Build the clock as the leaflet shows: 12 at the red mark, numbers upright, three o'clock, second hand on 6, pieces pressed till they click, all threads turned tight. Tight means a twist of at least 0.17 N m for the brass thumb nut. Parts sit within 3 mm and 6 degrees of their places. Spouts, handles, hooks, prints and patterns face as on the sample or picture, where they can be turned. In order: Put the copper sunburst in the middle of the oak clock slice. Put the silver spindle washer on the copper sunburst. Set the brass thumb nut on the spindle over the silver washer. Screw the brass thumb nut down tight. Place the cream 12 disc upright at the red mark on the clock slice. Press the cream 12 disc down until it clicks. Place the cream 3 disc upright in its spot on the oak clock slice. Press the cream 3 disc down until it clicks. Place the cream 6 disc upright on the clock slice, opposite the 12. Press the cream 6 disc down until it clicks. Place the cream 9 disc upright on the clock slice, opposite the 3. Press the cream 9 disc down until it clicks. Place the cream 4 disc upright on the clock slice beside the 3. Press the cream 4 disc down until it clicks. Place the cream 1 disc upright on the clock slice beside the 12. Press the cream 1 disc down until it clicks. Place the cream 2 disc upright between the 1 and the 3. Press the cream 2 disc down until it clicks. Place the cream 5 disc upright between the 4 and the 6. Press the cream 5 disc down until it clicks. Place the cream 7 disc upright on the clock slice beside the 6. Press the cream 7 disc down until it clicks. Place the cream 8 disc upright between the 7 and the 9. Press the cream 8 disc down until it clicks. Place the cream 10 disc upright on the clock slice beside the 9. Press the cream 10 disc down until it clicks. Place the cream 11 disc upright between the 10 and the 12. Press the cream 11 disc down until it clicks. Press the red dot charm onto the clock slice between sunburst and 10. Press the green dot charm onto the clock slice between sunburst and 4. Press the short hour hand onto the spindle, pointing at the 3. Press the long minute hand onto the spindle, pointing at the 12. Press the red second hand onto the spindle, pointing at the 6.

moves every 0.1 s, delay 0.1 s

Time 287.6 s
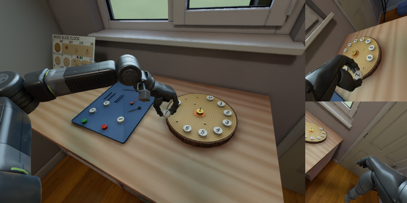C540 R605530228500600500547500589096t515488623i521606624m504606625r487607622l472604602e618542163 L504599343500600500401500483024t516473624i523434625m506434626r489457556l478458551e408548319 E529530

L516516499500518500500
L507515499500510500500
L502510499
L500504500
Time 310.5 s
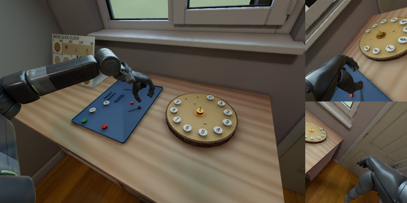C540 R605530228500600500547500589096t515488623i521606624m504606625r487607622l472604602e618542163 L476597367500600500427500432039t515480624i524426625m506426625r490460566l478461560e393547308 E529530

L459501514500455500500
L459501514500455500500
L460502514500455501500e502498502
L460503514500454501500e506496506
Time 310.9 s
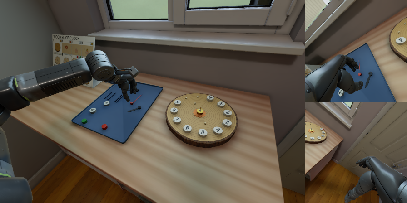C540 R605530228500600501547499589096t515488623i521606624m504606625r487607622l472604602e618542163 L460597373501600500481500402039t515480624i524426625m506426625r490460566l478461560e388549305 E529530

L460504514500455501500e509495508
L459506513499455501500e511496509
L460508513499455501500e514496511
L461511513500455501500e516496513
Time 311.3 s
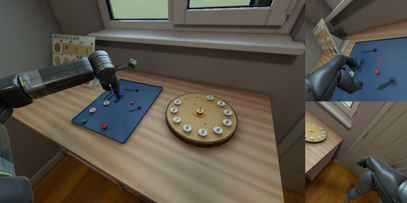C540 R605530228500600501547500589096t515488623i521606624m504606625r487607622l472604602e618542163 L443599378500600500543500410039t515480624i524426625m506426625r490460566l478461560e391548307 E529530

L463514512500459501500
L468515510500465500500
L477518507499474500500
L486519504500484500500
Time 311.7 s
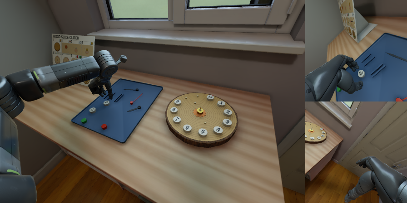C541 R605530228500600501547500589096t515488623i521606624m504606625r487607622l472604602e618542163 L427605383500600500588500452039t515480624i524426625m506426625r490460566l478461560e398548312 E529530

L493514502500492501500
L498507500
hold
hold
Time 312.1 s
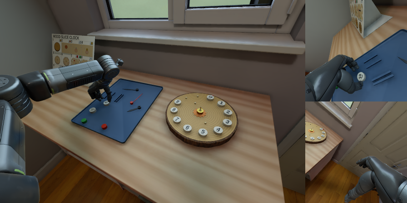C541 R605530228500600501547499589096t515488623i521606624m504606625r487607622l472604602e618542163 L424610384499600500592500462039t515480624i524426625m506426625r490460566l478461560e399549313 E529530

L500499499
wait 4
L500498499
hold
hold
hold
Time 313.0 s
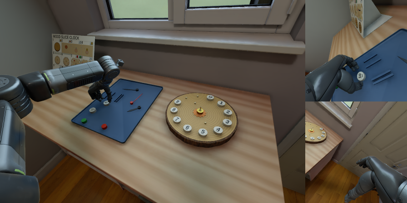C541 R605530228500600500547500589096t515488623i521606624m504606625r487607622l472604602e618542163 L425610384499600500592501462039t515480624i524426625m506426625r490460566l478461560e399549313 E529530

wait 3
L500501500500500499500
L500503500
L499507500
L499509500t500498500i500502500m500502500
L500508500t500496500i500504500m500505500
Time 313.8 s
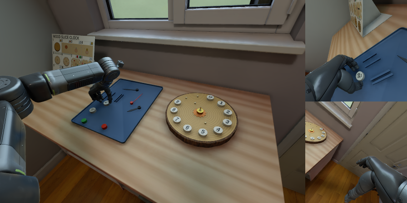C541 R605530228500600501547500589096t515488623i521606624m504606625r487607622l472604602e618542163 L424613384500600500592500462039t515480624i524426625m506426625r490460566l478461560e399550314 E529530

L500505499i500504500
Lt500497500i500504500m500505500
Lt500497500i500504500m500505500
Lt500497500i500504500m500505500
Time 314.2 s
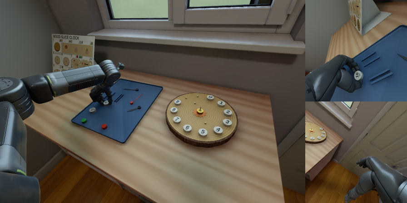C541 R605530228500600500547500589096t515488623i521606624m504606625r487607622l472604602e618542163 L424615384500600500592500462029t515476624i524432625m506433625r490460566l478461560e400550314 E529530

Lt500497500i500504500m500505500
Lt500501500i500504500m500499500
Li500505500
Lt500495499i500501500m500503499
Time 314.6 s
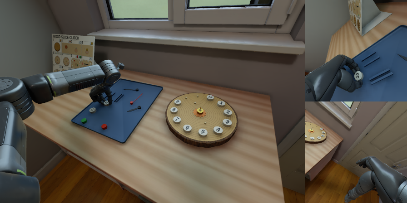C541 R605530228500600500547500589096t515488623i521606624m504606625r487607622l472604602e618542163 L424615384500600500592500462027t515477624i524435625m507434626r490460566l478461560e399550314 E529530

Lt501489498i499501499m500506498r500500497l500500497
Lt501491499i499500499m500505499l501500497
L500498500i499502499r500500497
L500497500t500493499i500503499r500500497l501499498
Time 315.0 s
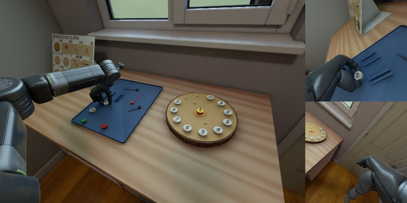C541 R605530228500600500547500589096t515488623i521606624m504606625r487607622l472604602e618542163 L424615384500600500592500462025t516475624i523434625m507435625r490460564l479461557e399550314 E529530

L501491499t500491498i500504499m499505498l501500498
L501482499500501500500r500500497l500500498
L509475498500508500500r500500497l500500498e497491497
L523472497500520500500l500500498e496490496
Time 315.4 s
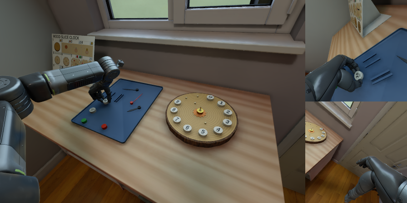C541 R605529228500600500547500589096t515488623i521606624m504606625r487607622l472604602e618542163 L426609384500600500591500458025t515475624i524435625m506435625r490460560l479460555e399548313 E529530

L537474496500531500500t500492498r500499497l500499498e495491495
L545478496500538500500e495493495
L548484495500541500500e497495497
L550488495500543500500t500491498r500499499l500499498e498496498
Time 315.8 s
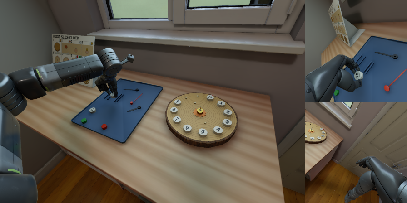C540 R605530228500600501547499589096t515488623i521606624m504606625r487607622l472604602e618542163 L443600383500600500559500419025t515475624i524435625m506435625r490459557l478459553e398546312 E529530

L550492495500543499500t500490498i499504499m500506498r500499499e500498500
L551493496500543499500t501488498i499505499e502499501
L550494496500543499500t501488497m500507498r500499499e505499503
L550494495500543499500e509498506
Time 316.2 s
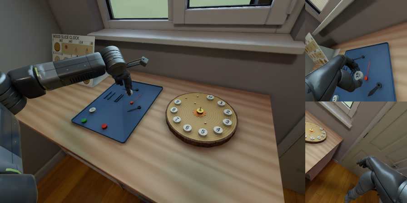C541 R605530228500600500547500589096t515488623i521606624m504606625r487607622l472604602e618542163 L461597382499600500510500400024t515474624i524435625m506435625r490458557l478459551e398545312 E529530

L550496495500544499500r499499499
L551498496500544499500m500507497
L550498496500543499500
L551499496500543499500
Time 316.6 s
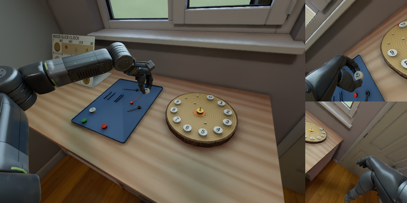C541 R605530228500600501547500589096t515488623i521606624m504606625r487607622l472604602e618542163 L482596380499600500449499414024t515474624i524435625m506435625r490457556l478458551e403544315 E529530

L550500496500543499500
L550502496500543500500e543509519
L549503495500543500500e551511519
L550504495500543499500e559514517
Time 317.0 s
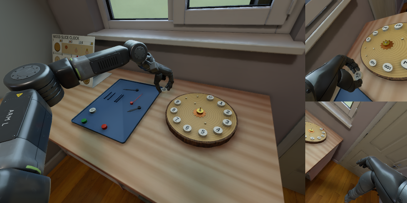C540 R605530228500600501547499589096t515488623i521606624m504606625r487607622l472604602e618542163 L506597379499600500406499465024t516474624i524435625m506435625r489457556l478458551e423549324 E529530

L547506495500541499500
L544508496501538499500
L534511496501530499500
L520515497501519500500
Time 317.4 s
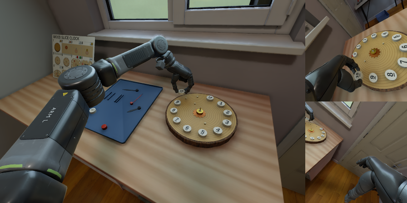C540 R605530228500600500547500589096t515488623i521606624m504606625r487607622l472604602e618542163 L524601377500600500401500517024t516474624i524435625m506435625r489457556l478458551e449555328 E529530

L508513499501510500500
L501508500t499490498m500506498
L499503501t499492498i499504499m500505498
hold
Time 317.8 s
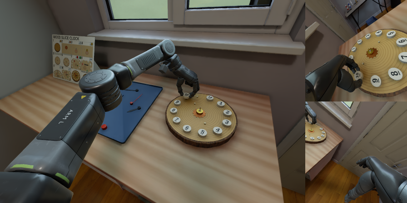C540 R605530228500600501547499589096t515488623i521606624m504606625r487607622l472604602e618542163 L526605377500600500403500526024t515474624i524435625m506435625r489457556l478458551e455558328 E529530

Li499503499
L499499499
hold
hold
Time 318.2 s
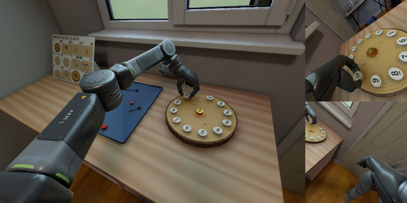C540 R605530228500600501547500589096t515488623i521606624m504606625r487607622l472604602e618542163 L526605377500600500403500526025t514475624i523435625m506435625r489457556l478458551e455558328 E529530

hold
hold
L498499500
L497499500
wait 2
